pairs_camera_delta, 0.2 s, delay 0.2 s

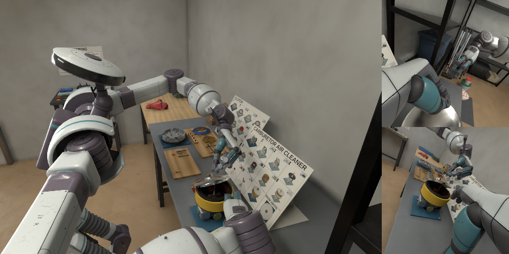R 122 318 709, 4 77 64, 13 -64 76, 119, tips 21 -39 134, 30 155 135, 6 155 137. L 101 158 894, -52 82 -22, -73 -30 61, 0, tips 21 -51 153, 25 -64 155, 8 -56 78. Base. Camera 774, -1 -90 -43

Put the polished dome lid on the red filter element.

R: position x=+0 y=+0 z=+0 rotation rx=-0.1 ry=-0.1 rz=-0.1 thumb thumb_x=+0 thumb_y=+0 thumb_z=+0 index index_x=+1 index_y=+0 index_z=+1 middle middle_x=+0 middle_y=+0 middle_z=+0 | L: position x=-11 y=-7 z=+28 rotation rx=-10.1 ry=+10.3 rz=-3.3 thumb thumb_x=+1 thumb_y=+2 thumb_z=+0 index index_x=+0 index_y=-5 index_z=+0 middle middle_x=+0 middle_y=+1 middle_z=+9 | base forward=+0 left=+0 turn_left=+0.0
